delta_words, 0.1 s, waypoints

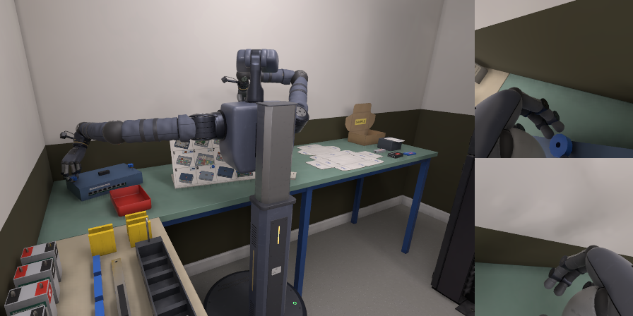R 23 218 1579, 0 100 0, 8 0 100, 30, tips 15 24 124, 24 69 125, 6 69 125, -10 40 66, -21 39 60. L -729 462 1133, 0 100 0, 14 0 99, 28, tips 15 -25 124, 24 -68 126, 6 -68 125, -10 -40 66, -21 -39 60. Base. Camera 547, 0 31 95, 100 -1 0

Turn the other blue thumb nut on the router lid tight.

R down 1 away 1 tipaway 0t499500500r500500499l500500500 L right 0 cw 20 close 7t500500501i500510500m500507501l500500499 B500500500
